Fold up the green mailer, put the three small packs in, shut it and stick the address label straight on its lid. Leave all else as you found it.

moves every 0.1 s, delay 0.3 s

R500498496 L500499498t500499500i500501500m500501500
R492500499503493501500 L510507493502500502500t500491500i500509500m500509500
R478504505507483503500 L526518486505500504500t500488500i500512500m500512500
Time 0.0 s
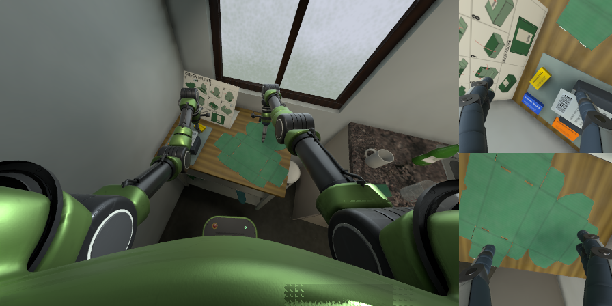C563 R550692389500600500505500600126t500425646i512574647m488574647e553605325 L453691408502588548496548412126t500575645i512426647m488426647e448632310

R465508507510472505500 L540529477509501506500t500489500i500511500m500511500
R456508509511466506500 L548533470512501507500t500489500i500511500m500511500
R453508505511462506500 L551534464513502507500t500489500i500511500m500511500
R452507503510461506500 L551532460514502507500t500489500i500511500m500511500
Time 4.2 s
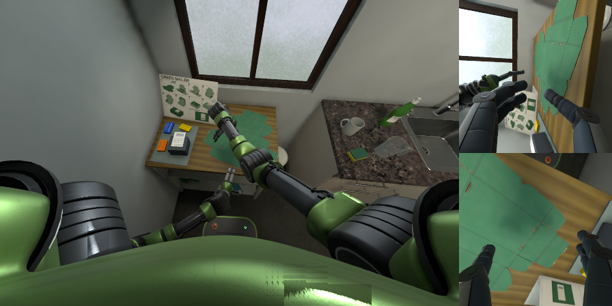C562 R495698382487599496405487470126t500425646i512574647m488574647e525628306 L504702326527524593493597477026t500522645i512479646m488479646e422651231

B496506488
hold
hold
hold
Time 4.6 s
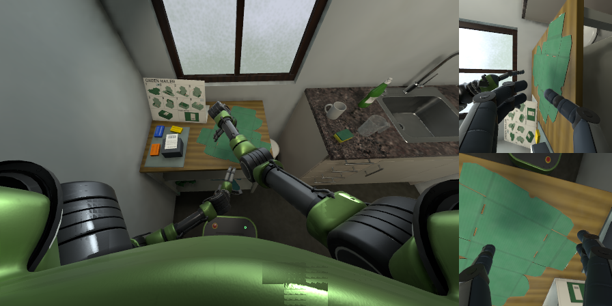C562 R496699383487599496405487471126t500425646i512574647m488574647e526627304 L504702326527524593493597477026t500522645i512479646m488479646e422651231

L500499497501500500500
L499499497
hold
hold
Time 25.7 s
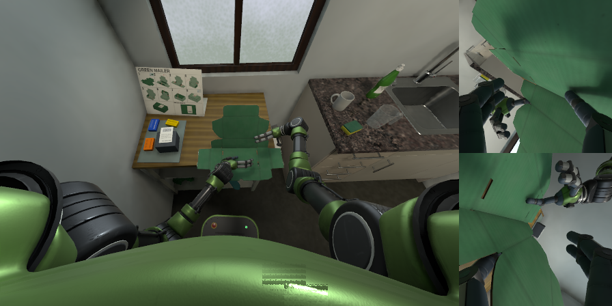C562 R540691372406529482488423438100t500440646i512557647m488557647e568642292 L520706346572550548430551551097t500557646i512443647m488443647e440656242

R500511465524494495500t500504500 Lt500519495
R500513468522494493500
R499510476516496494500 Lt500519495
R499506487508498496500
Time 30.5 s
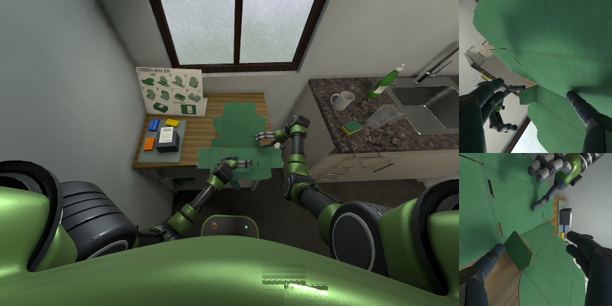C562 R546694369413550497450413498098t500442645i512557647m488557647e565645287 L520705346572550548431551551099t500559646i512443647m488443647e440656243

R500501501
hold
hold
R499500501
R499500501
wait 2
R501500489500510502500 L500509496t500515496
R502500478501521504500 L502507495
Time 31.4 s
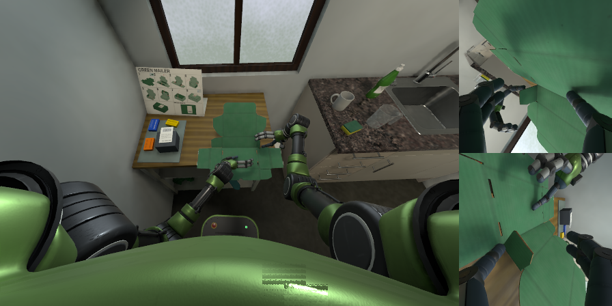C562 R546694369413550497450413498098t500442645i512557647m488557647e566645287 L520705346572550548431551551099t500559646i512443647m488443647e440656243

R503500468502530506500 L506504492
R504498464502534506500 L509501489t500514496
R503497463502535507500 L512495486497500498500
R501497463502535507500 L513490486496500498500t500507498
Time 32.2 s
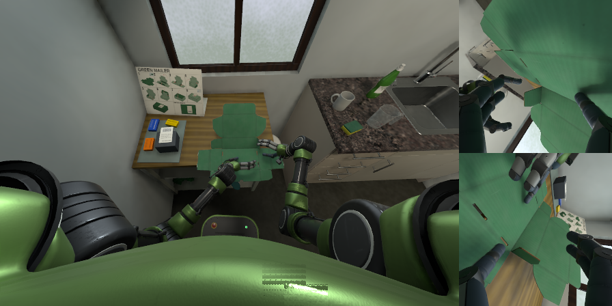C562 R547693356419542541462409518098t500442645i512557647m488557647e560655257 L524703342572550547431552550112t500572642i512443647m488443647e440656242

R477501457501536501500 L481492522472505487500
R474501457501536501500 L481493522472505487500t500495501
R472501454501533501500 L481493522473505487500
R471501450501530501500 L481493522473505487500
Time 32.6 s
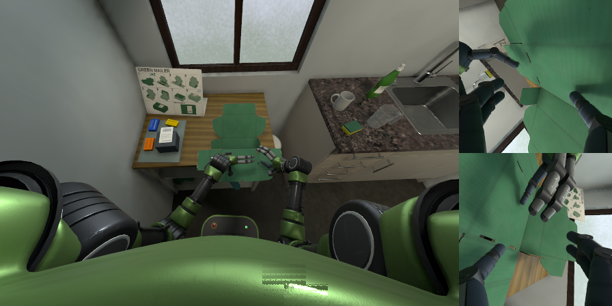C562 R544694345438538569474408528098t500442645i512557647m488557647e552656231 L521701347579552533439570537102t500562645i512443647m488443647e444656246

R472500446501524501500 L482493521474505488500
R474501443501520501500 L483493520475505489500
R476506446501515501500 L486498516480504492500
R477515453501512501500 L491504509
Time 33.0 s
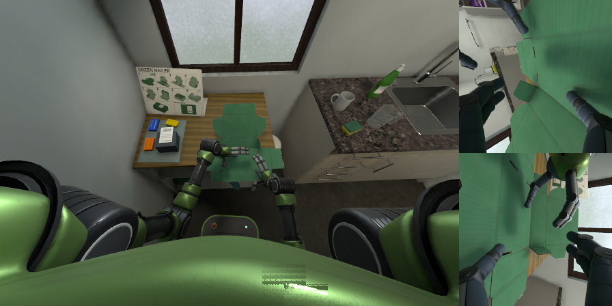C562 R536694331466538586485408535098t500442645i512557647m488557647e556649206 L515699354587547514451586517099t500559645i512443647m488443647e449656259

R480528466501508501500 L496511504
R483542480 L498514500498500499500
R487540498 L499512500
R489528516500501500500 L499509499
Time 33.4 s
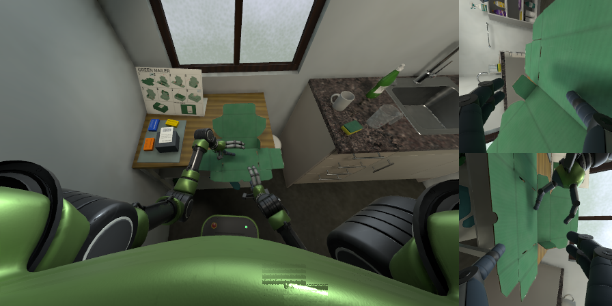C562 R528697316480538590492407537098t500442645i512557647m488557647e578642198 L511699358591541501459591501099t500559645i512443647m488443647e450653273

R492512530
R495501538 Lt500508500
R498489532 L501504498t500510499
R500477519 Lt500512499
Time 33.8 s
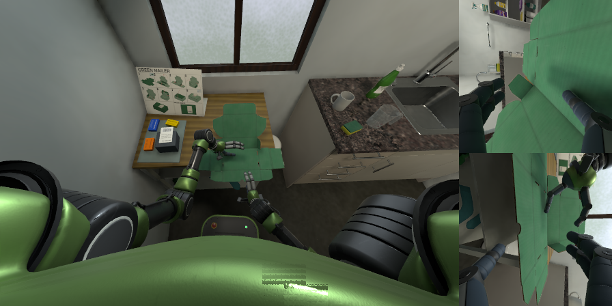C562 R524708315483537591493407536098t500442645i512557647m488557647e585644206 L511702359591541501459591500092t500552646i512443647m488443647e450652275

R500468510 Lt500513498
R500463507 Lt500515498
R500463512 Lt500516497
R500465519 Lt500518497
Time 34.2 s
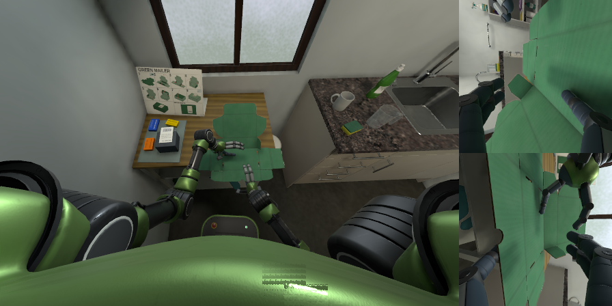C562 R524705324483537591493407537099t500441645i512557647m488557647e577647209 L511702359591541501459591500091t500551647i512443647m488443647e450652274

R499469526t500504501 Lt500520496
R499474533t500506502 Lt500522496
R498480538t500509502 Lt500523495
R498488542t500511503 Lt500524495
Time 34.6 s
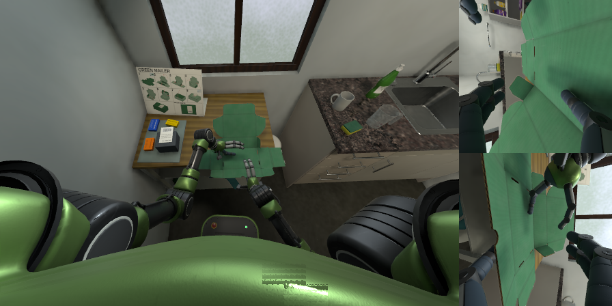C562 R524694328483538591493407537103t500436644i512557647m488557647e575648209 L511701360591541501459591500090t500550647i512443647m488443647e450652275

R498496541t500512503 Lt500525494
R498503539t500513503 Lt500525494
R498504530t500513502 Lt500525493
R499504520t500511501 Lt500525493
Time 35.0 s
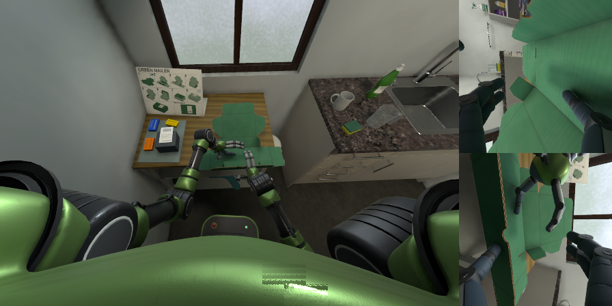C562 R524689338483538591493408538104t500436644i512557647m488557647e568651215 L511701359591541501459591501093t500553646i512443647m488443647e450652275

Rt500508501
Lt500525493
Rt500502500 Lt500526492
Rt500499500
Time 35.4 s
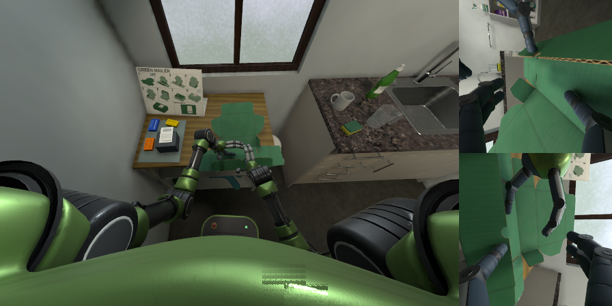C562 R523690347483538591493408537094t500446646i512557647m488557647e563654222 L511701360592540501460592501096t500556646i512443647m488443647e450652275

Lt500527492
R504500499501496500500t500498500
R511500496500488500500t500497500 Lt500527492
R518500492500481500500t500496499 Lt500527491
R523500490500477500500t500495499 Lt500528491
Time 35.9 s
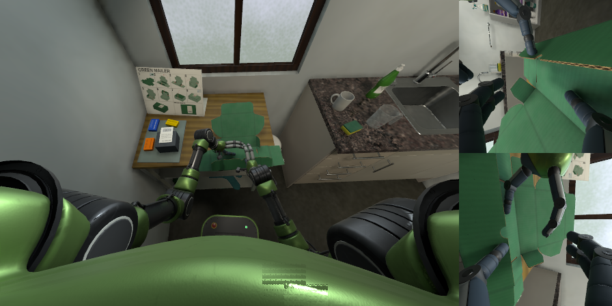C562 R523690347483538591493407537093t500447646i512557647m488557647e563654223 L512701360592540502460592501096t500556646i512443647m488443647e450652275

R524500488501475500500t500494499
R524500489501474500500t500495499 Lt500528491
R527501488501474500500 Lt500528491
R530504486501474500500
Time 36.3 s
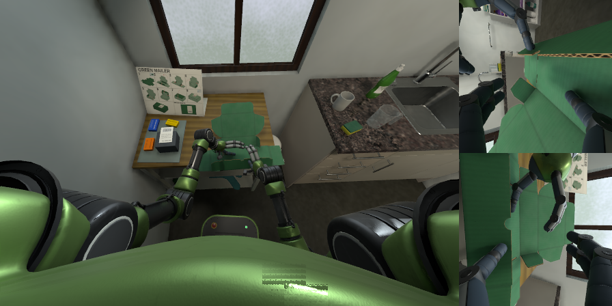C562 R528690345466538586487408536096t500444646i512557647m488557647e560653219 L512700360592540501460592501097t500557646i512443647m488443647e450652275

R534507485501474500500 Lt500529491
R536509484501474500500 Lt500529490
R537511486500475498500
R536512489497476495500t500501501 Lt500529490
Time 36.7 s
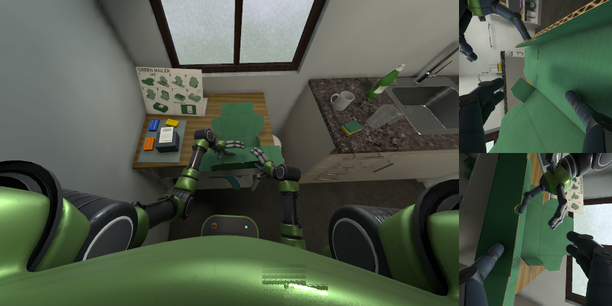C562 R536690341444538574478407531100t500440645i512557647m488557647e553653219 L512700360592540501460592501097t500557646i512443647m488443647e450652275

R534512493495477492500
R531511498493478490500 Lt500530490
R524507507494480491500t500501500
R514500519496484494500t500501500
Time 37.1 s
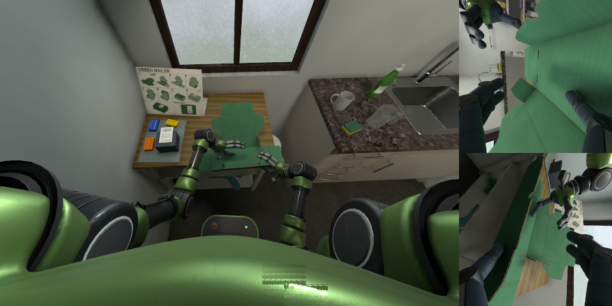C562 R547694336428540556468408524100t500440645i512557647m488557647e549655227 L512700360592540501460592501098t500558646i512443647m488443647e450652275

R502495529498486497500
R490492534499487498500
R479492533500488499500
R469493527500487499500t500501500 Lt500530489
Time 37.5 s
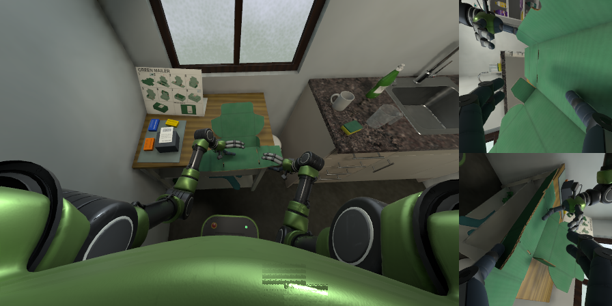C562 R554696338422549538456413521099t500441646i512557647m488557647e554656240 L512700360592540501460592501098t500558646i512443647m488443647e450652275

R463496519500487500500
R459500509500487500500 Lt500531489
R458504499500488500500
R459507489500488500500
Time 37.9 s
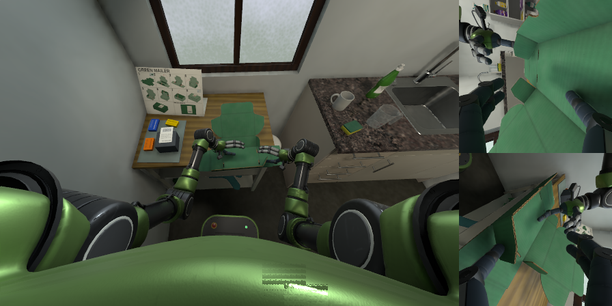C562 R548694347418550527453413516099t500441646i512557647m488557647e558656252 L511700360592540501460592501098t500558646i512443647m488443647e450652275

R465509481500488500500t500501500
R471511475500488501500
R480510477500491501500
R488507484
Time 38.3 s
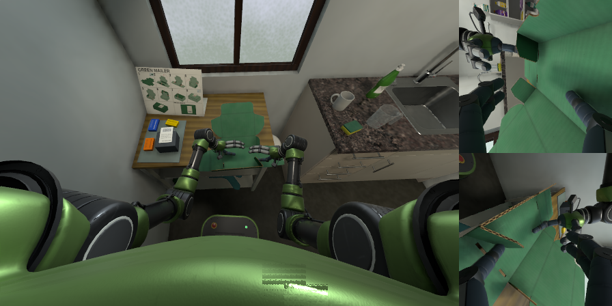C562 R535695347415550516451414509099t500441645i512557647m488557647e558655256 L512700359592540501460592501098t500558645i512443647m488443647e450652275

R501501497500497500500
R515497511 Lt500531489
R527494519
R535494520500500500500
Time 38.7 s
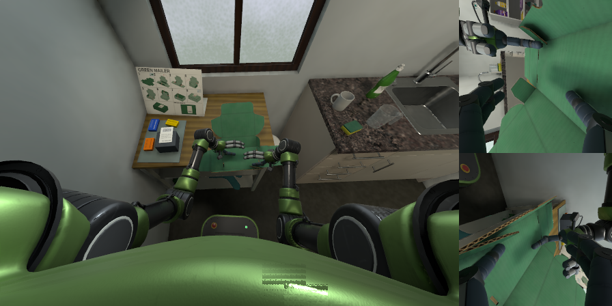C562 R529698341414550508450413505098t500442645i512557647m488557647e556656252 L512700359592540501460592501098t500558645i512443647m488443647e450652275

R540495516
R544497510t500499500
R537499505
R524500501
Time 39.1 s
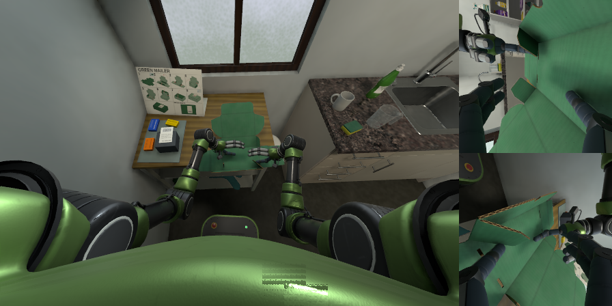C562 R537696346413550507451413504098t500442645i512557647m488557647e558655257 L512700359592540501460592501098t500558645i512443647m488443647e450652275

R511500500 Lt500532489
hold
hold
hold
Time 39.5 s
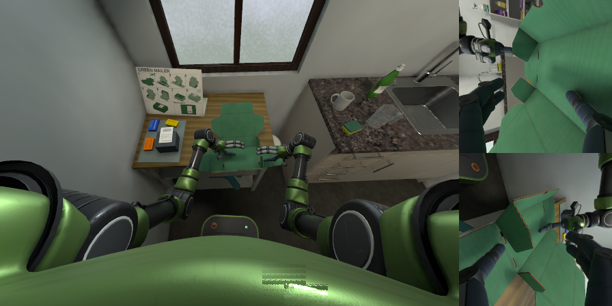C562 R548696347413549507451413504098t500441645i512557647m488557647e561654262 L511700359592540501460592501098t500558645i512443647m488443647e450652274

R502500498
R517499490500499502500
R535498479500499505500
R550497470501498507500
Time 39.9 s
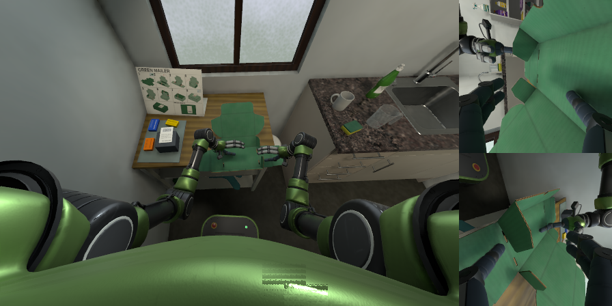C562 R548696347414550507450413504098t500441646i512557647m488557647e561654262 L512700360592540501460592501099t500559646i512443647m488443647e450652275

R555499467501498507500 Lt500531488
R550509471501498506500
R542521479500498505500
R531535490
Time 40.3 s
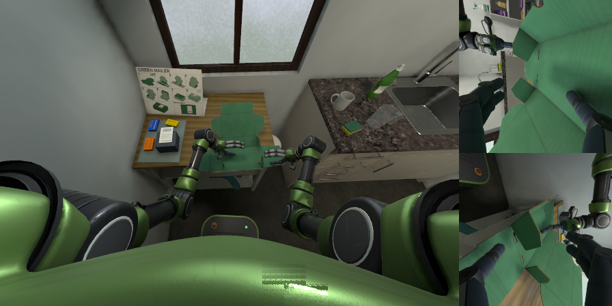C562 R559695341411545506455411503098t500441646i512557647m488557647e563654261 L512700359592540501460592501099t500559646i512443647m488443647e450652275

R522542501
R512534514500500500500
R505519524
R501498527
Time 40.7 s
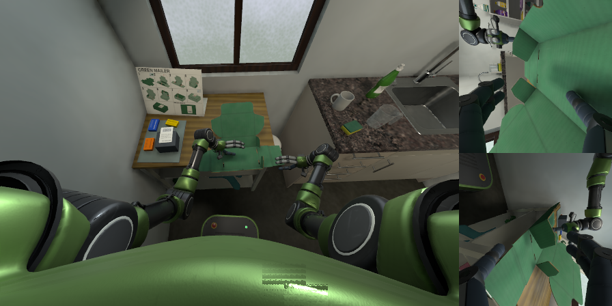C562 R572702335409540505460408502098t500441646i512557647m488557647e567654261 L512700360592540501460592501098t500558645i512443647m488443647e450652275

R498480523
R496462515
R493450509
R486443506
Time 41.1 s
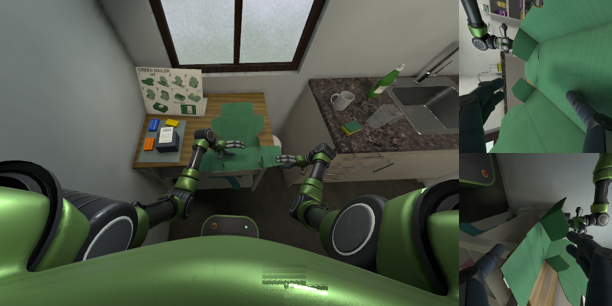C562 R574707342408540505460408502098t500441646i512557647m488557647e571651268 L511700359592540501460592501098t500558645i512443647m488443647e450652275

R476441505
R466443506t500501500
R457448507
R448455507 Lt500531489
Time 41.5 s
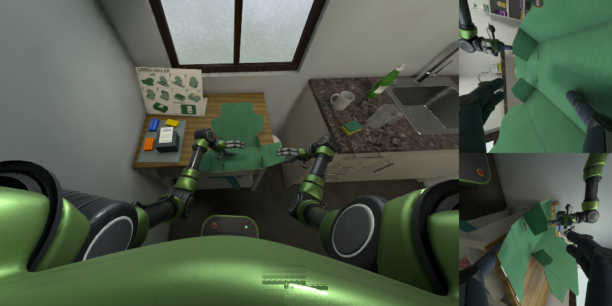C562 R572693345409541505459409502099t500440645i512557647m488557647e571651269 L511700359592540501460592501098t500559645i512443647m488443647e450652275

R442463508501500501500
R439473509t500502500
R439480511500500501500
R446477511500502501500t500502501
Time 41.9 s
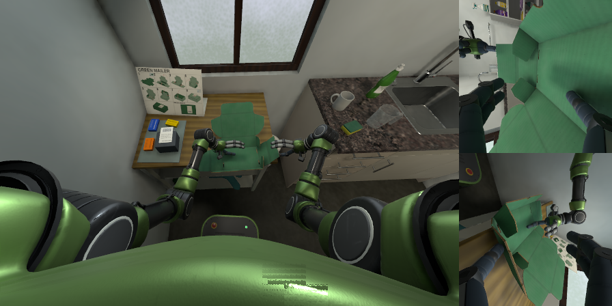C562 R559677347409541505459409502100t500440645i512557647m488557647e567652268 L512700359592540501460592501098t500559645i512443647m488443647e450652275

R454472512501506500500t500502501
R461473513500510497500
R466479514499512494500
R475488511499510494500
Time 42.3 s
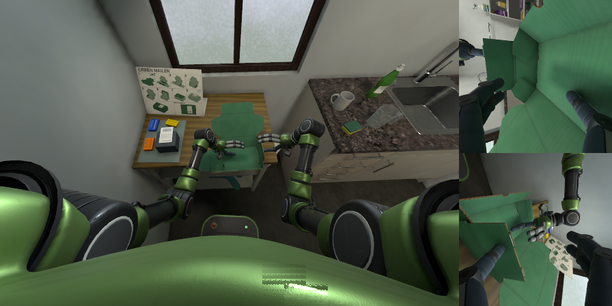C562 R541670351409541506459409503099t500441645i512557647m488557647e562653267 L512700359592540501460592501098t500558645i512443647m488443647e450652275

R485494507
Rt500499500
Lt500530489
hold
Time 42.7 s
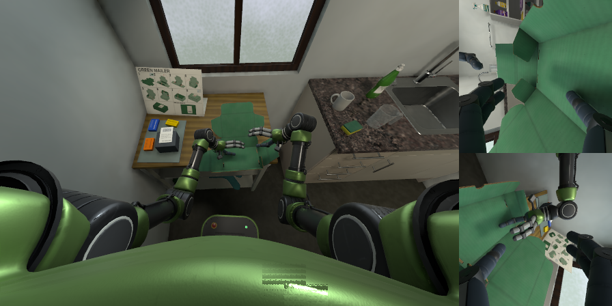C562 R532664355413546516455411508097t500443646i512557647m488557647e559653268 L512700359592540501460592501098t500558645i512443647m488443647e450652275

hold
hold
hold
Rt500507499i500491500m500491500 L499508495
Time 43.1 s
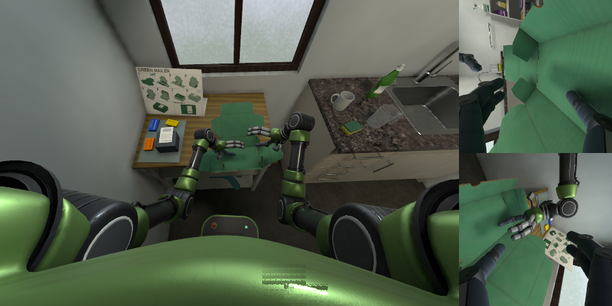C562 R531664355413547517454411508098t500442646i512557647m488557647e559653268 L512700359592540501460592501098t500558645i512443647m488443647e450652275

Rt500510499i500488500m500488500 L500505495
Rt500511499i500488500m500488500 L503501495t500530490
R499502500t500512500i500488500m500488500 L504496495
R495511500499500498500t500513500i500488500m500488500 L506488495
R492522500499500495500t500513500i500488500m500488500 L505483495t500523491
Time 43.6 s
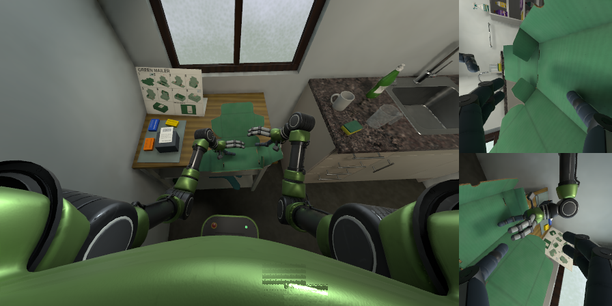C562 R531664355413546517454411508083t500449645i512549647m488549647e559653267 L512700359592540501460592501100t500560645i512443647m488443647e450652274

R488530500499499493500t500507500i500495500m500495500 L491483495499499502500t500517493
R487534500499499493500t500502500i500498500m500498500 L475487495499498504500t500508496
R487536500499499492500t500506499i500495499m500495499 L462490495500497506500t500497501
R487537499498499492500t500515497i500488498m500488498 L455493495500496506500t500480507
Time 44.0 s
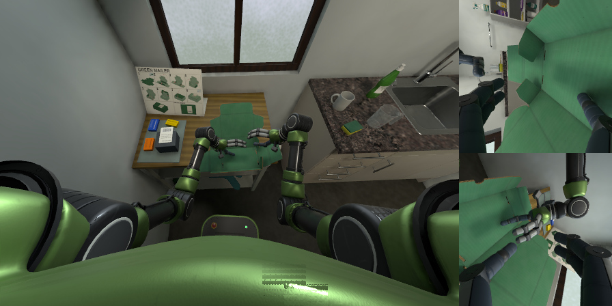C562 R530667355414549517452413509056t500463645i512536647m488536647e558653267 L514696358591541501459591500119t500579640i512443647m488443647e451652274

R487537499499499492500t500504500i500497500m500497500 L454494494500496507500t500477508
R487537500499499492500t500497501i500502501m500502501 L453495495500496507500t500480506
R487537500499499492500 L454495498500497506500
R487537500499499492500 L455497503499497506500
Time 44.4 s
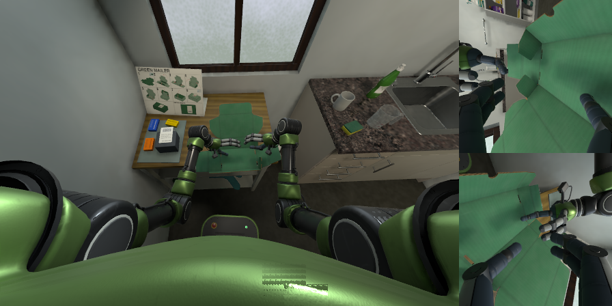C563 R526679355418556515445417510039t500472644i512529645m488529645e557654265 L503693357589546504454589498114t500574642i512443647m488443647e449653270

R487537500499499493500 L458498511
R487537500499499493500 L460500518500499501500
R487536500499499493500 L462502524
R489533500499500493500 L464503528500500498500
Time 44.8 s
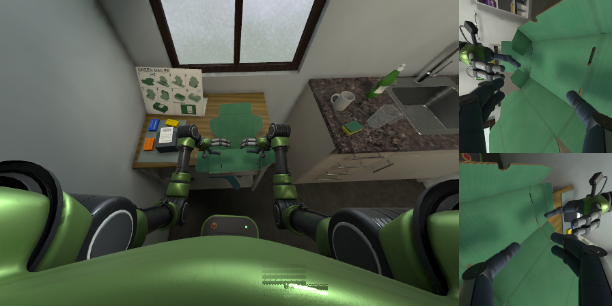C563 R522690356423562513438422510049t500467645i512533647m488533647e555654264 L489692357585552507449586496099t500559646i512443647m488443647e446654267

R491528499499500495500 L464503531
R495523499 L466503530500500498500
R498520498 L475501522
R500518499 L486500512
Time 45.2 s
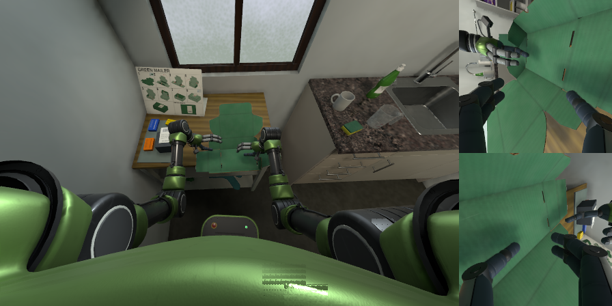C563 R519702356428568511433427510049t500466645i512533647m488533647e554654265 L477692364586551507449586496099t500559646i512443647m488443647e444653274

R501513498
hold
R500505498t500494501
Rt500492502
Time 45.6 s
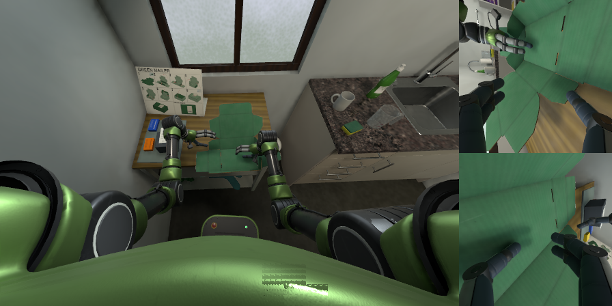C563 R518708356429569511432428511046t500469645i512533647m488533647e553653265 L470693371587550507451587496099t500559646i512443647m488443647e441650282

Rt500490502
Rt500489502
Rt500487502
Rt500486502
Rt500485502 L500500500
Rt500484502
Rt500483503
Rt500482503
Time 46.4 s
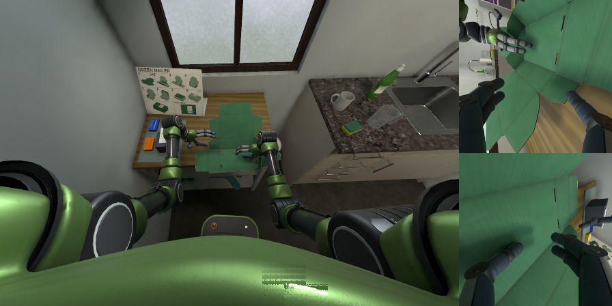C562 R518708356429570511431428511044t500472644i512533647m488533647e553653266 L470693372586550507450587496099t500559646i512443647m488443647e441649283

Rt500481502
Rt500481502
Rt500480502
Rt500479501
Rt500478501 L497502502
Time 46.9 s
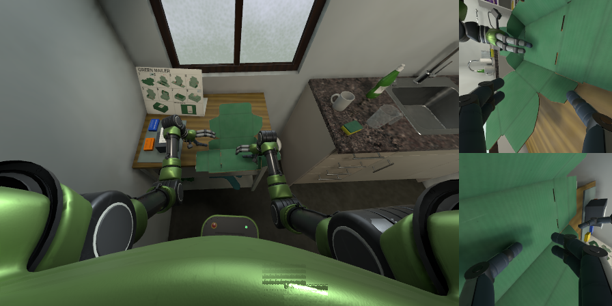C562 R518708356429570511431428511046t500470645i512533647m488533647e553653266 L470693372586550507450587496099t500559646i512443647m488443647e441649283

Rt500477501 L490507505500501500500
Rt500477501 L487514511
Rt500476501 L489521517
L497521518
Rt500475501 L507515513
L520507507
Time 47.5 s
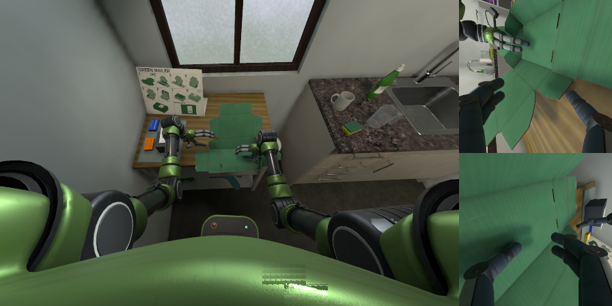C562 R518708357429569512431428511047t500469645i512533647m488533647e553653266 L467695374587550506451587496099t500559646i512443647m488443647e440649285

Rt500474500 L536501503
Rt500474500 L538495496
Rt500473500 L529487486
L519481478
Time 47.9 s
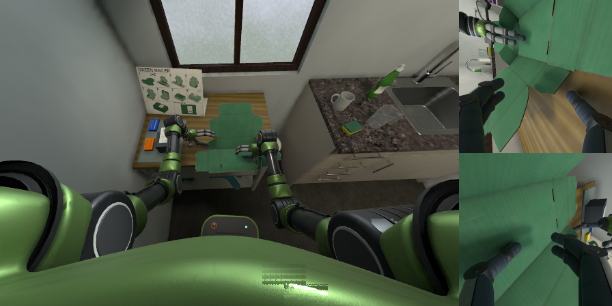C562 R518707357429570511431428511047t500469645i512533647m488533647e554653266 L469700378587550506451587496099t500559646i512443647m488443647e440646290

Rt500473500 L516477473
Rt500472500 L522477473
L529480476
L536486481t500499500
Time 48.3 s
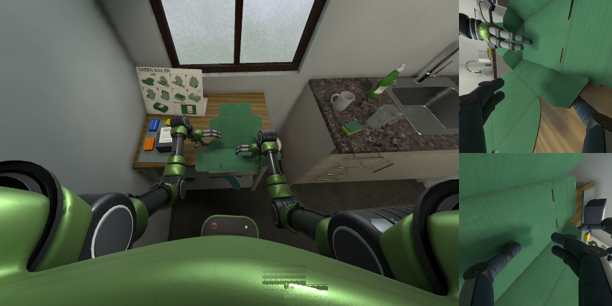C562 R518707357429569511431428511048t500468645i512533647m488533647e553653266 L478696374586550506450587496099t500559646i512443647m488443647e443648286

Rt500471499 L540493488
L542501495t500498500
L540508502
Rt500471499 L536515509
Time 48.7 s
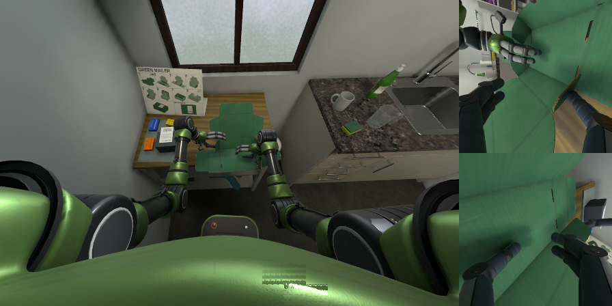C562 R518707357429569512431428511048t500468645i512533647m488533647e554653267 L486691367586550507450586496100t500560646i512443647m488443647e446651279

Rt500471499 L530519515
L522518515
Rt500470499
L499502501
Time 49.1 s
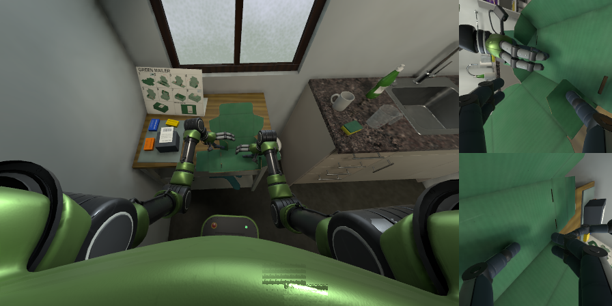C562 R518707357429569512432428511049t500467645i512533647m488533647e554653267 L498693368586550506450587496098t500558645i512443647m488443647e449651279

L482491490
L465487485
L454488485t500501500
Rt500469499 L451492483500498500500
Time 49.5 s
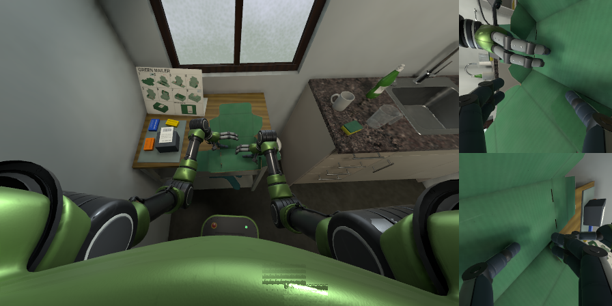C562 R518707357429569511432428511049t500467645i512533647m488533647e553653267 L501696371587550506450587496097t500557646i512443647m488443647e450650283

L453496477500495500500
L459498465500491500500
L465499453500487500500
L471499444500484500500
